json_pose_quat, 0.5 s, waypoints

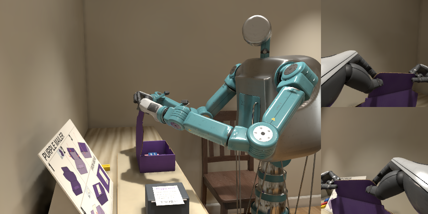R 607 -154 274, 17 91 -37, 82 7 56, 0, tips 18 38 124, 17 50 125, 6 44 64. L 607 17 273, 17 -92 -36, -83 7 -56, 0, tips 18 -38 124, 17 -50 125, 7 -45 63. Base. Camera 716 1152 456, -15 -98 -15, -99 16 0
{"right": {"position": [0.607, -0.154, 0.274], "rotation": [0.203, -0.435, -0.702, -0.526], "gripper": 0.000, "thumb": [0.018, 0.038, 0.124], "index": [0.017, 0.050, 0.125], "middle": [0.006, 0.044, 0.064]}, "left": {"position": [0.607, 0.017, 0.273], "rotation": [0.208, 0.435, -0.701, 0.526], "gripper": 0.000, "thumb": [0.018, -0.038, 0.124], "index": [0.017, -0.050, 0.125], "middle": [0.007, -0.045, 0.063]}, "base": [0.000, 0.000, 0.000]}

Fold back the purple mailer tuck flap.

{"right": {"position": [0.587, -0.154, 0.263], "rotation": [0.073, -0.328, -0.726, -0.600], "thumb": [0.017, 0.062, 0.113], "index": [0.022, 0.025, 0.112], "middle": [0.006, 0.045, 0.063]}, "left": {"position": [0.587, 0.017, 0.263], "rotation": [0.076, 0.325, -0.729, 0.598], "thumb": [0.017, -0.061, 0.115], "index": [0.022, -0.026, 0.112]}, "base": [0.000, 0.000, -0.001]}
